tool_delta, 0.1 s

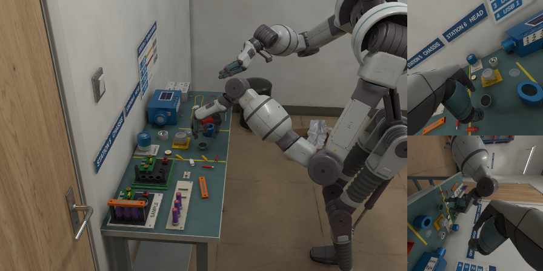R 76 734 1698, -85 53 3, -10 -10 -99, 12, tips 21 35 153, 23 81 154, 9 54 92. L -2 925 1510, -4 100 0, 99 4 11, 34, tips 22 -21 153, 22 -96 155, 9 -54 93. Base. Camera 1807, 0 52 85, 100 1 0

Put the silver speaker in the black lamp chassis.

R500500500500500500499t500500500i500500500m500500500 L502505508500500499501t500500500i500500500m500500500 B500500500
